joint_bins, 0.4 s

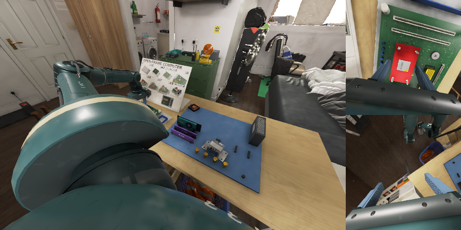R joints 113 67 -81 123 -65 109 -119, 329 -268 295, 1 1 -100, 0 100 1, 110. L joints 67 103 -91 72 103 -69 75, 232 706 44, 1 0 -100, -95 -32 0, 67. Torso joints 380. Base. Head 57 40. Camera 76 72 497, 42 64 -64, 84 -54 0

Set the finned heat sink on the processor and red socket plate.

128 128 128 128 128 128 128 255 141 143 148 180 106 103 135 166 128 128 128 128 128 128
